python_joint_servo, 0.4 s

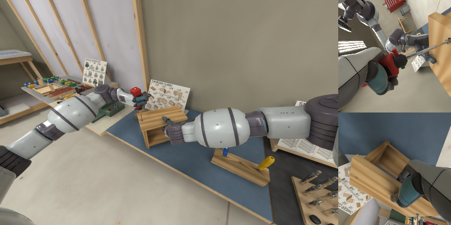R joints 114 15 -115 108 20 -47 -92, 718 227 968, 74 67 1, 2 -1 -100, 11, tips 18 41 152, 25 73 154, 4 73 154. L joints 50 61 -20 96 -28 66 19, 705 306 1135, 71 -70 -5, 69 71 -12, 0, tips 12 -56 140, 27 -38 131, 8 -44 97. Torso joints 473. Base. Head 18 37. Camera 202 26 1448, 76 25 -60, 31 -95 0
right.servo_j([1.988, 0.269, -2.006, 1.887, 0.355, -0.826, -1.597])
right.gripper.move(0.011)
right.move_thumb(0.018, 0.041, 0.152)
right.move_index(0.025, 0.073, 0.154)
right.move_middle(0.004, 0.073, 0.154)
left.servo_j([0.881, 1.071, -0.345, 1.675, -0.482, 1.156, 0.336])
left.gripper.move(0.000)
left.move_thumb(0.012, -0.056, 0.140)
left.move_index(0.027, -0.038, 0.131)
left.move_middle(0.008, -0.044, 0.097)
torso.move(0.473)
base.move(0.000, 0.000, 0.000)
head.move(0.318, 0.645)

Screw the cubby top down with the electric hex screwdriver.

right.servo_j([1.988, 0.268, -2.004, 1.883, 0.357, -0.821, -1.597])
right.gripper.move(0.000)
right.move_thumb(0.027, 0.077, 0.137)
right.move_index(0.029, 0.046, 0.142)
right.move_middle(0.006, 0.061, 0.149)
left.servo_j([0.884, 1.059, -0.345, 1.662, -0.474, 1.182, 0.326])
left.move_thumb(0.017, -0.075, 0.133)
left.move_index(0.027, -0.035, 0.128)
left.move_middle(0.009, -0.039, 0.093)
